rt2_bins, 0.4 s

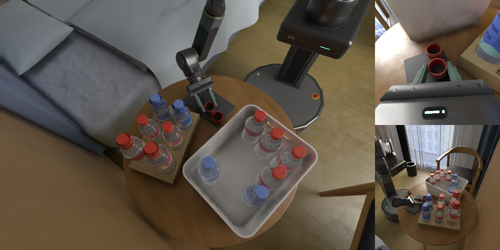R 545 -239 706, 43 73 -54, 86 -51 0, 48. Camera 899 -9 1450, -28 -32 -90, -54 83 -12

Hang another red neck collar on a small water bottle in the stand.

0 128 128 134 128 128 128 149
